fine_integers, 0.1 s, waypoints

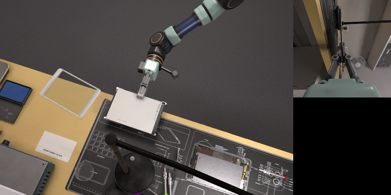R 307 -82 43, 100 0 0, 0 0 100, 2. Base. Camera 671 66 962, -36 -13 -92, -33 94 0
30692,-8161,4348,12086,12093,12062,169,0,0,0

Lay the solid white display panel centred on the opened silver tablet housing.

30680,-7934,4334,12117,12133,12023,0,0,1240,0
